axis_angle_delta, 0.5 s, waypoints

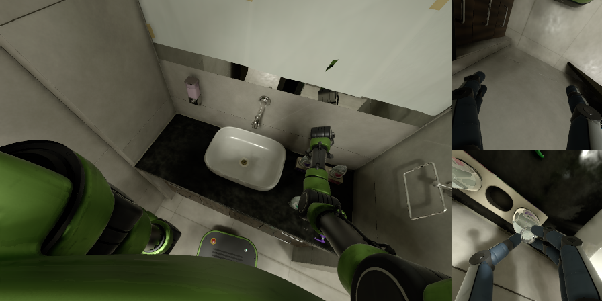R 673 -346 144, 0 0 -100, -54 84 0, 14, tips 0 -16 144, 12 15 146, -12 14 146. L 134 593 122, 7 19 -98, -98 -19 -10, 126, tips 0 75 145, 12 -74 147, -12 -74 146. Base. Camera 100 17 955, 51 13 -85, 24 -97 0

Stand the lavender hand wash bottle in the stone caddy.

right position: -0.1 0.3 0.1; gripper: 1.7; thumb: 0.0 -0.3 0.0; index: 0.0 0.2 0.0; middle: 0.0 0.2 0.0
left position: 0.0 0.0 0.0; rotation: -0.43 0.90 -0.01 0.1; index: 0.0 0.0 0.0; middle: 0.0 -0.1 0.0
base: 0.0 0.0 0.0
